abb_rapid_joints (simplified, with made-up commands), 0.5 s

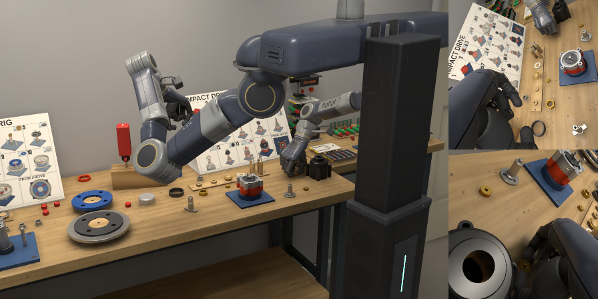R joints 48 60 -98 47 110 -73 -109, 479 -265 -4, -1 0 -100, -17 99 0, 7, tips 18 30 106, 18 61 108, 6 44 74, -10 40 66, -21 39 60. L joints 45 58 -46 89 79 -100 -43, 490 198 274, 0 -1 -100, -31 95 0, 16, tips 17 -25 106, 17 -69 107, 6 -44 75, -10 -40 66, -21 -39 59. Torso joints 670. Base. Camera -751 888 743, 77 -53 -36, -57 -82 -2
T_ROB_R: MoveAbsJ [48.2,60.3,-97.7,47.5,110.5,-72.9,-108.5], v10, fine, tool0;
T_ROB_R: g_MoveTo 7.0;
T_ROB_R: Set_thumb [17.9,30.4,106.0];
T_ROB_R: Set_index [18.0,61.2,107.6];
T_ROB_R: Set_middle [6.1,43.6,74.2];
T_ROB_R: Set_ring [-9.9,40.1,66.2];
T_ROB_R: Set_little [-21.3,39.1,59.9];
T_ROB_L: MoveAbsJ [45.4,57.6,-46.5,89.3,78.6,-99.8,-42.8], v10, fine, tool0;
T_ROB_L: g_MoveTo 16.4;
T_ROB_L: Set_thumb [16.6,-24.8,106.4];
T_ROB_L: Set_index [17.2,-68.7,107.3];
T_ROB_L: Set_middle [5.9,-43.6,74.8];
T_ROB_L: Set_ring [-9.6,-40.1,66.5];
T_ROB_L: Set_little [-20.9,-38.9,59.3];
Set_torso [670.5];
Set_base [0.0,0.0,0.0];

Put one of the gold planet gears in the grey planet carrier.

T_ROB_R: MoveAbsJ [48.2,60.3,-97.7,47.4,110.5,-72.9,-108.5], v10, fine, tool0;
T_ROB_R: g_MoveTo 1.9;
T_ROB_R: Set_thumb [17.3,33.2,105.4];
T_ROB_R: Set_index [18.2,57.5,106.9];
T_ROB_R: Set_middle [6.1,43.6,71.2];
T_ROB_R: Set_ring [-9.9,40.1,63.2];
T_ROB_R: Set_little [-21.3,39.1,57.9];
T_ROB_L: g_MoveTo 16.1;
T_ROB_L: Set_thumb [16.6,-24.8,106.3];
T_ROB_L: Set_index [17.2,-68.9,107.4];
T_ROB_L: Set_middle [5.9,-43.7,74.5];
T_ROB_L: Set_ring [-9.7,-40.1,66.1];
T_ROB_L: Set_little [-20.6,-38.9,59.3];
Set_base [0.1,0.1,0.0];
